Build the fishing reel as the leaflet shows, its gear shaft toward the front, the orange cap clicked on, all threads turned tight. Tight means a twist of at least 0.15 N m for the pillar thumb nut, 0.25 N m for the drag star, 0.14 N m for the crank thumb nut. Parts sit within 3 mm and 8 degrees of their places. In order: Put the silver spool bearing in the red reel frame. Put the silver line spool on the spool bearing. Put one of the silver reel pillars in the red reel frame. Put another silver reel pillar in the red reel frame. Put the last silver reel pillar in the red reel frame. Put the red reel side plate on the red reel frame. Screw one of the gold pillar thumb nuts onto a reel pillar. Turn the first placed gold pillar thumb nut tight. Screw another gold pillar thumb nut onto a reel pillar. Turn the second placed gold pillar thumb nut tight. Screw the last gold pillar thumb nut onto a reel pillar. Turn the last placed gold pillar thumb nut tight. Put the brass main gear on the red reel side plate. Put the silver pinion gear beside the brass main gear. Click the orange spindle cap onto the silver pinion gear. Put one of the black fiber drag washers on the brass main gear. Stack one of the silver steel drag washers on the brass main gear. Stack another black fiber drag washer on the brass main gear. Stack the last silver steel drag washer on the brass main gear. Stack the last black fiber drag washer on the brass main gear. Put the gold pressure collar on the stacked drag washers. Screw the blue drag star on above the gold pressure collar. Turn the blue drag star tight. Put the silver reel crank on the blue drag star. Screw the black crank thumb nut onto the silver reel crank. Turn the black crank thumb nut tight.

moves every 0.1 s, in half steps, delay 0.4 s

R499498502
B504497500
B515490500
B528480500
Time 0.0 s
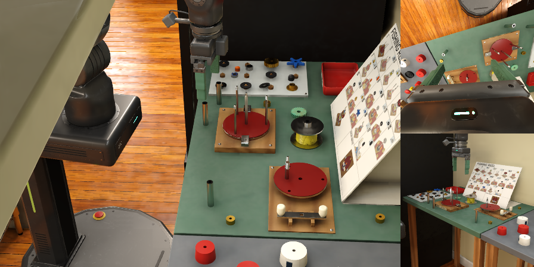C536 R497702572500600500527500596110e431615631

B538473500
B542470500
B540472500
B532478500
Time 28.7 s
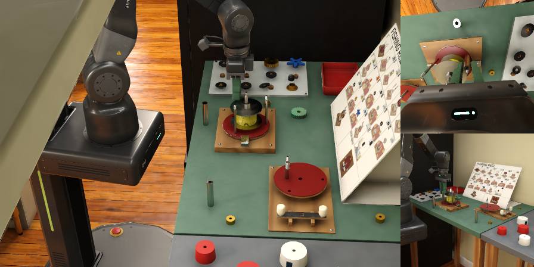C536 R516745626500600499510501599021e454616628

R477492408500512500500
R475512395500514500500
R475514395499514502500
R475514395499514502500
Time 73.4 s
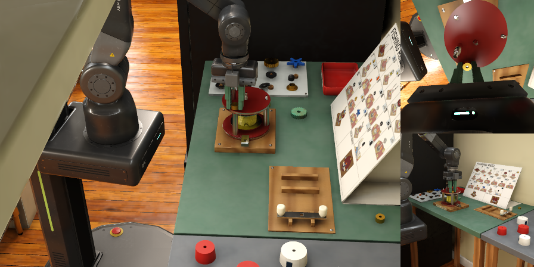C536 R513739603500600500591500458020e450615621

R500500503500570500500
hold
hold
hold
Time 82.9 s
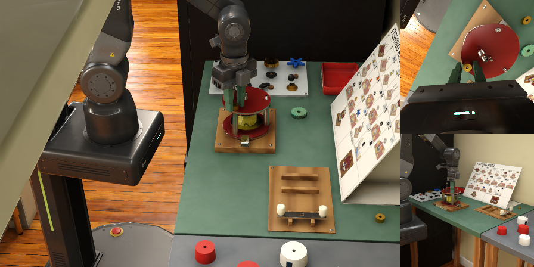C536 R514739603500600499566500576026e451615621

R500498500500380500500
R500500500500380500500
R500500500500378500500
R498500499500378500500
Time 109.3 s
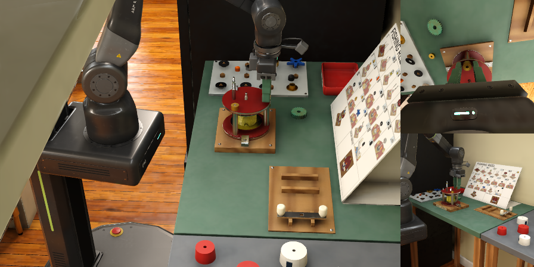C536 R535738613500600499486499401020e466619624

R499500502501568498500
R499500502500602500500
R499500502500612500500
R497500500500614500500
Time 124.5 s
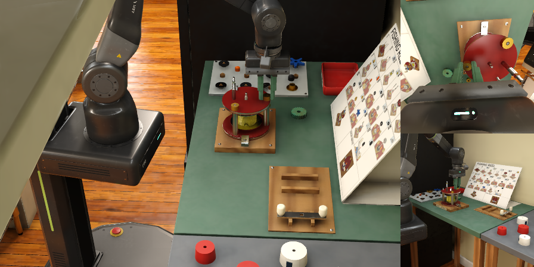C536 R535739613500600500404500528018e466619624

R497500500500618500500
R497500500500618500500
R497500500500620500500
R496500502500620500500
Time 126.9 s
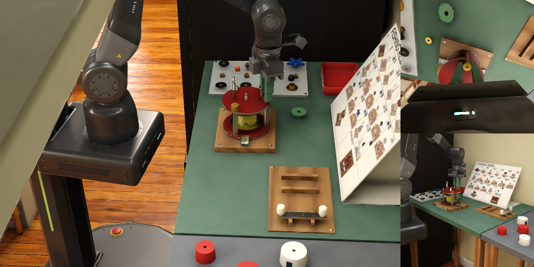C536 R535739613500600500528500404018e466619624

R498498499500492500500
R498498499500454500500
R498498499500412500500
R497498500500390500500
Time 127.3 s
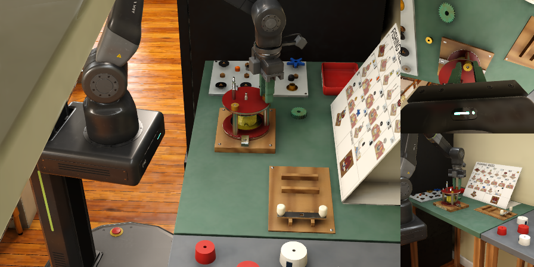C536 R535739613500600500528500404026e466619624

R497498500500384500500
R498500499500384500500
R500500500500384500500
R500500500502386501500
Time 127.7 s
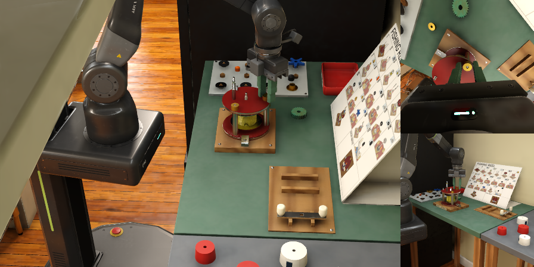C536 R535739613500600500573500432026e466619624

R497498500502386501500
R497498500500384500500
R497498500500384500500
R498500499500386500500
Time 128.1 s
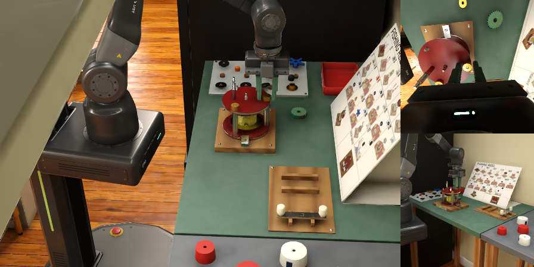C536 R535739613500600500599500510026e466619624

R498500499500386500500
R498500499500384500500
R497498500500384500500
R497498500500386500500
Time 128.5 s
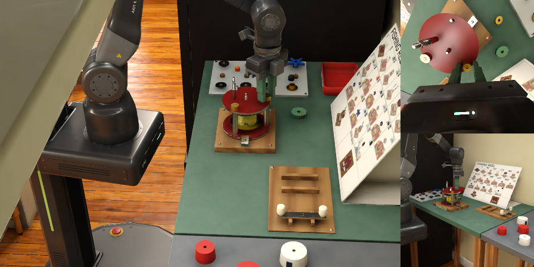C536 R535739613500600500558500581026e466619624

R499498502500386500500
R500500500500384500500
R498500499500384500500
R498498499500386500500
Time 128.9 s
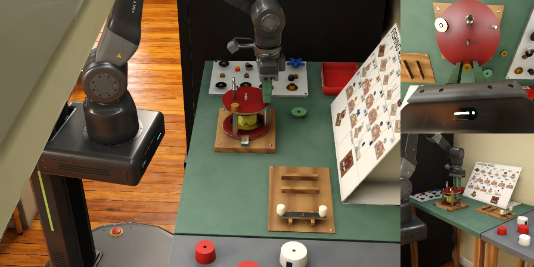C536 R535739613501600500478500598026e466619624

R497498500500386500500
R497500500500384500500
R497500500500384500500
R500498500500384500500
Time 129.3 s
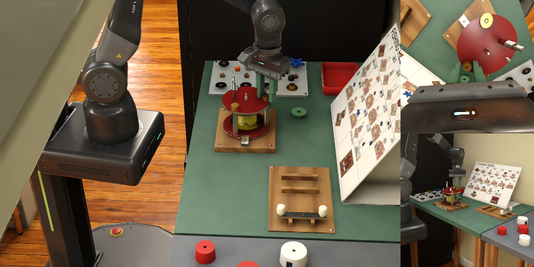C536 R535739613500600500412500548026e466619624

R500498500500386500500
R498500499500386500500
R497500500500392500500
R497498500500432500500
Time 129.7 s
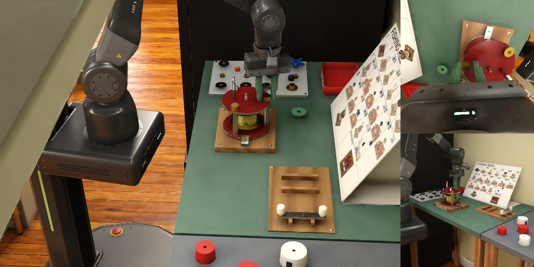C536 R535739613500600500406500466026e466619624

R498498499500474500500
hold
hold
R499498502501502498473
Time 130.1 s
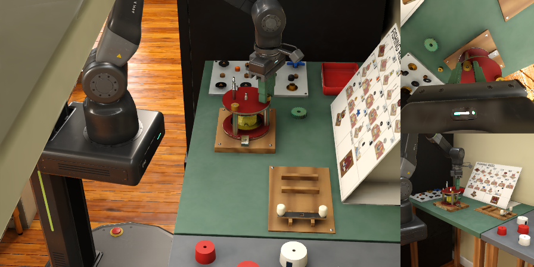C536 R535739613500600500451500413026e466619624

hold
R497500500500500500500
hold
hold
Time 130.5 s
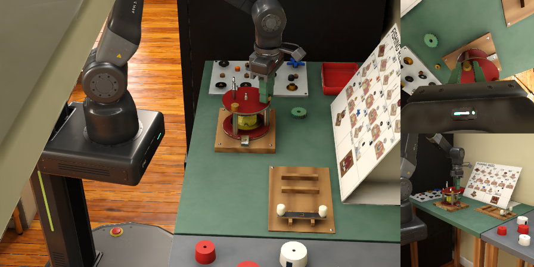C536 R535739613500600500452500412026e466619624

hold
R500500500500508500500
R500500500500546500500
R500500500498590499500
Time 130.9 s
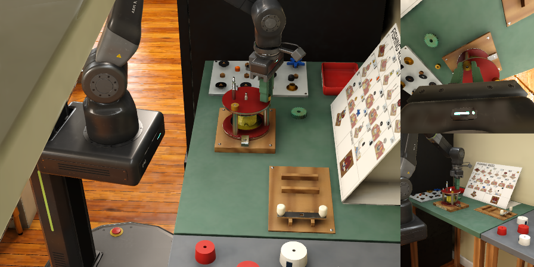C536 R535739613500600500452500412018e466619624

R500500500498612499500
R498500499500614500500
R498500499500614500500
R498500499500616500500
R497500500500616500500
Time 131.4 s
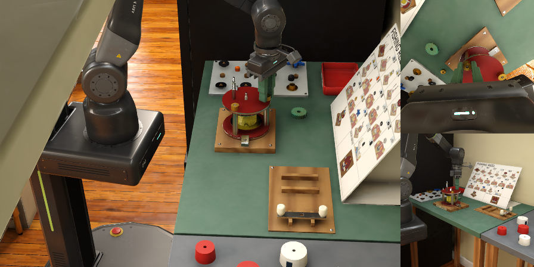C536 R535739613500600500420500441018e466619624

R497500500500616500500
R497500500500616500500
R496500499500614500500
R496500499500614500500
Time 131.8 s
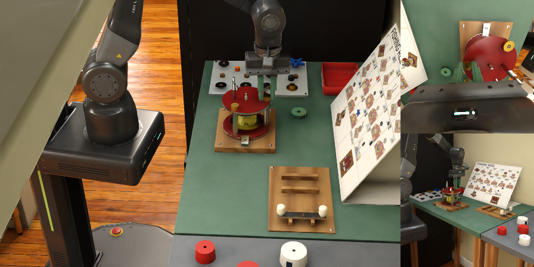C536 R535739613500600500402500521018e466619624

R496500499500616500500
R496500499500616500500
R496500502499616502500
R496500502499616502500
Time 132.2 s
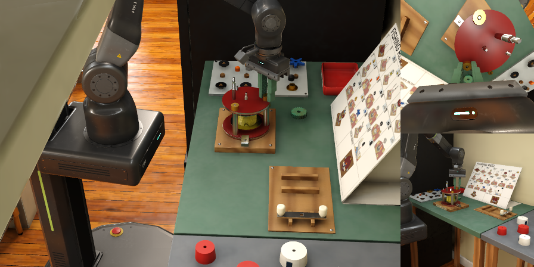C536 R535739613500600500450500587018e466619624

R496500502500616500500
R496500502500614500500
R496500502500614500500
R496500502500616500500
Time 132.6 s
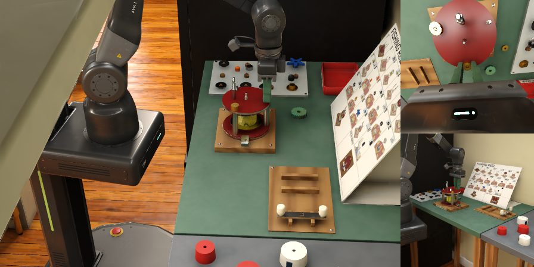C536 R535739612500600500533500594018e466619624

R496500502500616500500
R497500503500616500500
R497500503500616500500
R497500503500614500500
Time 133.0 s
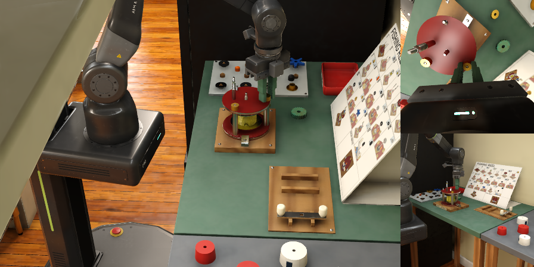C536 R535739612500600500592500538018e466619624

R497500503500614500500
R499500502500616500500
R499500502500608500500
R499500502500568500500
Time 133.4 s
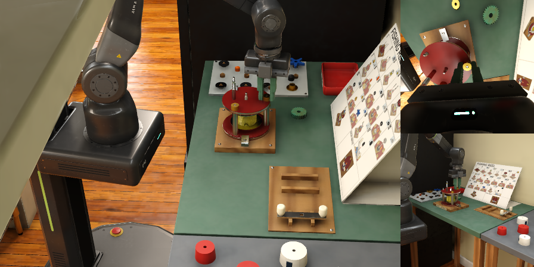C536 R535739612500600500590500456018e466619624

R499500502500526500500
hold
hold
R499500502500500500510
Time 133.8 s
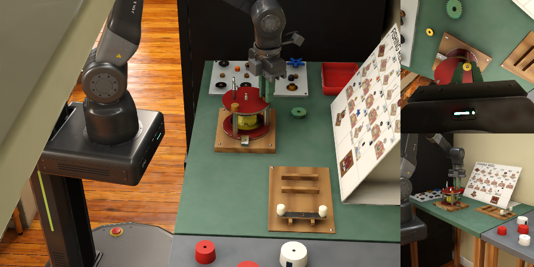C536 R535739612500600500532500405018e466619624

R499500502500500500508
hold
hold
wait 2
R498498499500492500500
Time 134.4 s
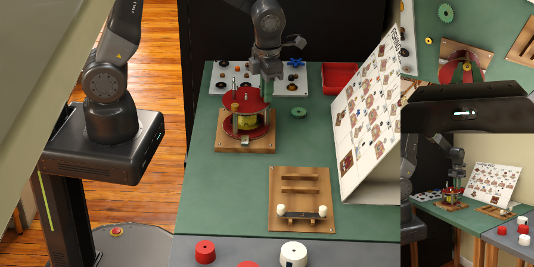C536 R535739613500600500527500404018e466619624

R498498499500452500500
R498498499500408500500
R499498502500388500500
R499500502500384500500
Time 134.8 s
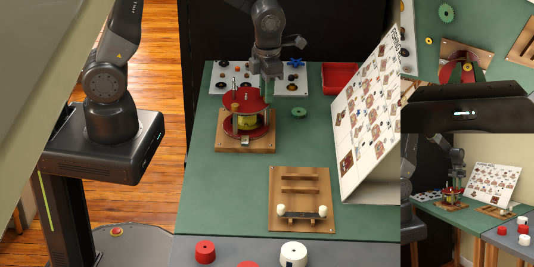C536 R535739613500600500528500404026e466619624

R498500499500384500500
R498500499500384500500
R497498500500384500500
R497498500500382500500
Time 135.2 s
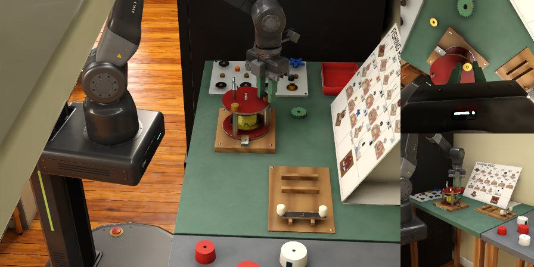C536 R535739613500600500580500440026e466619624

R498498499500382500500
R498500499500384500500
R498500499500384500500
R497498500502384501500
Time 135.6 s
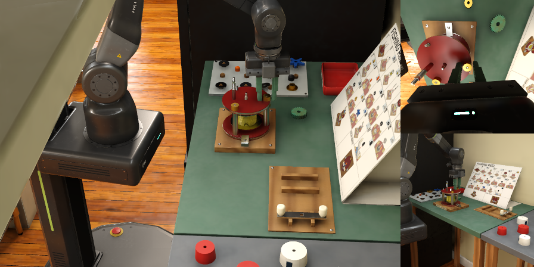C536 R535739613500600500598500522026e466619624

R499498502500384500500
R500498500500384500500
R498500499499384502500
R498500499500384500500
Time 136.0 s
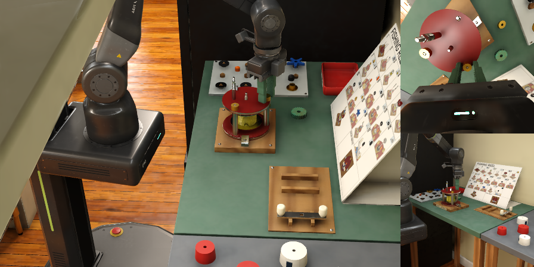C536 R535739613501600500547500588026e466619624

R497500500500384500500
R497498500500384500500
R497498500500382500500
R500498500500382500500
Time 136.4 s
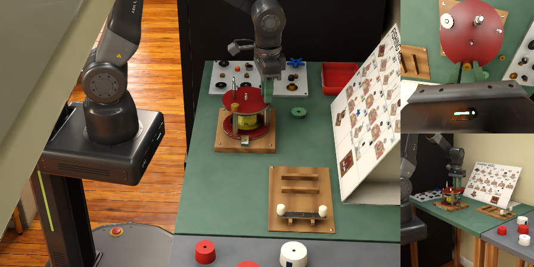C536 R535739613500600500465500594026e466619624

R498500499500384500500
R497500500500392500500
R497498500500432500500
R499498502500474500500
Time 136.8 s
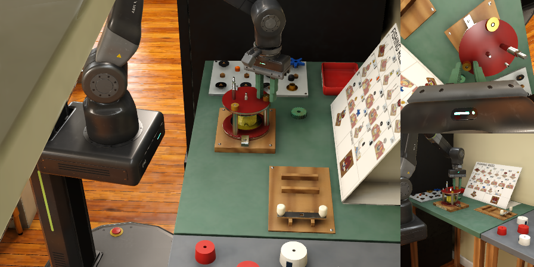C536 R535739613500600500406500534026e466619624

hold
hold
R498498499500500500473
hold
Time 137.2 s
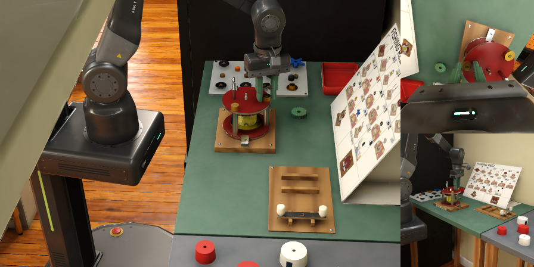C536 R535739613500600500404500473026e466619624

hold
hold
hold
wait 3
R497500500500508500500
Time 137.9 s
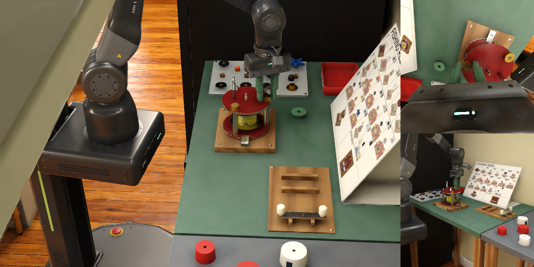C536 R535739613500600500404500472026e466619624

R497500500500548500500
R497500500500590500500
R497500500500612500500
R497500500498616499500
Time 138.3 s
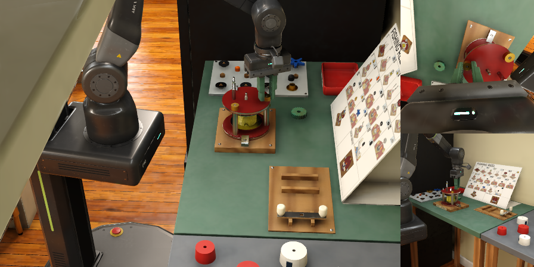C536 R535739613500600500403500475018e466619624

R497500500498616499500
R497500500500616500500
R497500500500618500500
R497500500500618500500
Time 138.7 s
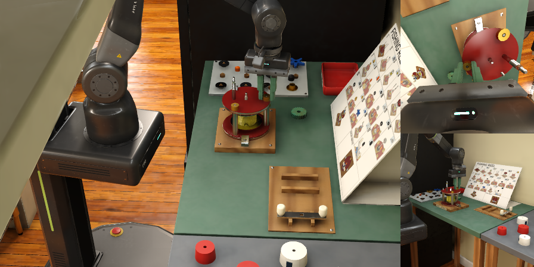C536 R535739613500600500412500547018e466619624

R497500500500616500500
R497500500500616500500
R496500502498616499500
R496500502498616499500
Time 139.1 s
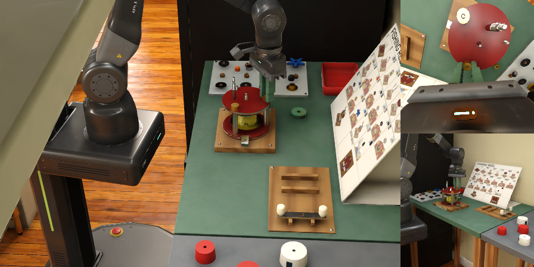C536 R535739613500600500478500597018e466619624

R496500502500616500500
R496500502500618500500
R496500502500618500500
R496500502500616500500
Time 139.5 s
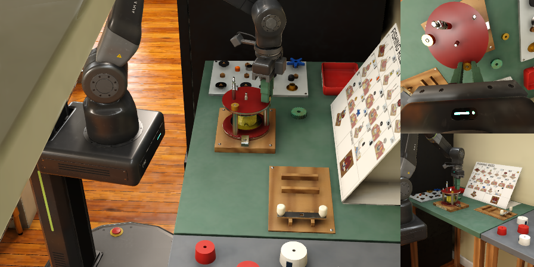C536 R535739612500600499558500581018e466619624

R497500503500616500500
R497500503500610500500
R497500503500570500500
R497500500500528500500
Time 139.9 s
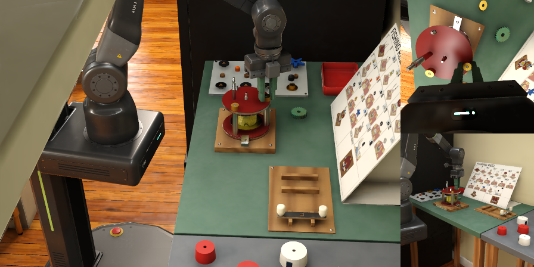C536 R535739612500600499600500509018e466619624

hold
hold
R497500500500530500500
R497500500500558500500
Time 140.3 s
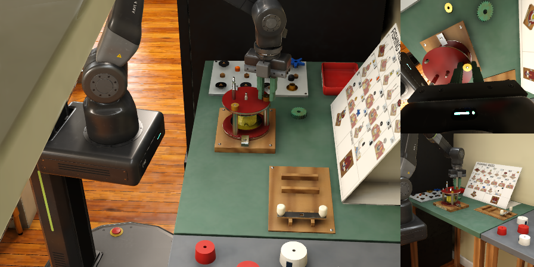C536 R535739613500600500591500458019e466619624

R496500499500570500500
R496500499500568500500
R497500500500544500500
hold
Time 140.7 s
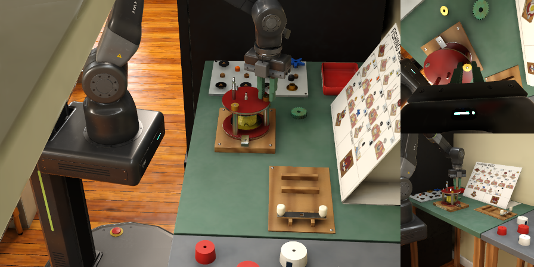C536 R535739613500600500580500441020e466619624

hold
hold
R497500500500528500500
R497500500500552500500
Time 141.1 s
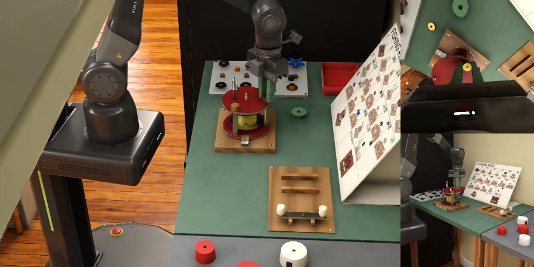C536 R535739613500600500557500418019e466619624

R497500500500542500500
R497498500500518500500
hold
hold
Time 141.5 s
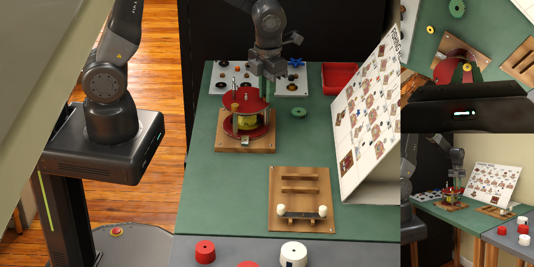C536 R535739613500600500542500409020e466619624

R497498500500502500510
R497498500500502500507
hold
hold
hold
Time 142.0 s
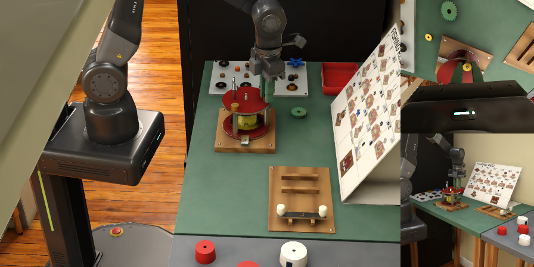C536 R535739613500600500535500406019e466619624

hold
hold
hold
R501488508501478498508
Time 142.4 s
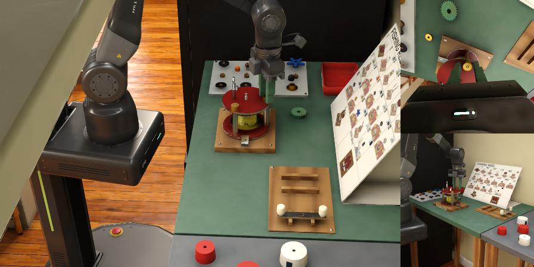C536 R535739613500600500534500406026e466619624

R501476517501452498500
R501470530500430500500
R501470541500416500500
R504476544500410500500
R503482540500410500500
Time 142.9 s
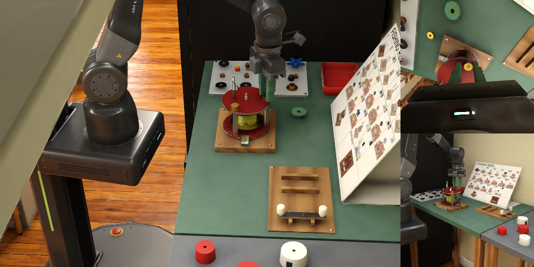C536 R535737614500600500549500413032e465619624

R504490535502408501500
R504496535502406501500
R504504535500406500500
R502510534500406500500
